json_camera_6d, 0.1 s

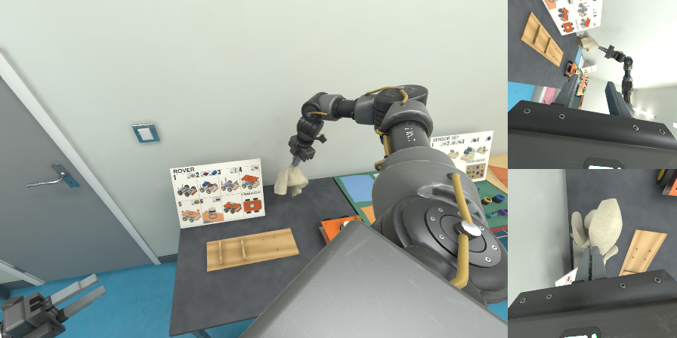R 184 -26 869, -10 64 77, 48 71 -52, 2. L -370 275 455, 70 -34 63, 14 -80 -58, 48. Base. Head -40 42. Camera 1640, 0 -74 -67
{"right": {"position": [0.184, -0.026, 0.869], "rotation": [0.873, -0.311, 0.375, 0.476, 0.707, -0.523], "gripper": 0.002}, "left": {"position": [-0.370, 0.275, 0.455], "rotation": [-0.705, -0.490, 0.513, 0.136, -0.803, -0.581], "gripper": 0.048}, "base": [0.000, 0.000, 0.000], "head": [-0.699, 0.734]}

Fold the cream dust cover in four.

{"right": {"position": [0.179, -0.036, 0.835], "rotation": [0.875, -0.235, 0.423, 0.442, 0.741, -0.506], "gripper": 0.000}, "left": {"position": [-0.370, 0.274, 0.455], "rotation": [-0.705, -0.490, 0.513, 0.136, -0.803, -0.580], "gripper": 0.048}, "base": [0.000, 0.000, 0.000], "head": [-0.699, 0.734]}
